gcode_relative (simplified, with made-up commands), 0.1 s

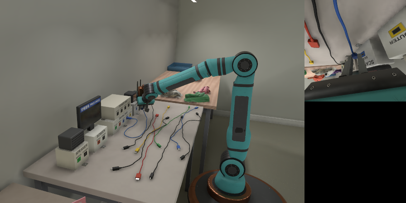R 700 65 64, 59 -39 -71, 55 83 0, 15. Camera -219 1263 602, 54 -78 -31, -81 -58 4

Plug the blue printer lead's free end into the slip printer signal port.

G91 G1 X-0.4 Y-11.5 Z1.8 A-0.2 B0.2 C4.2 S0.0
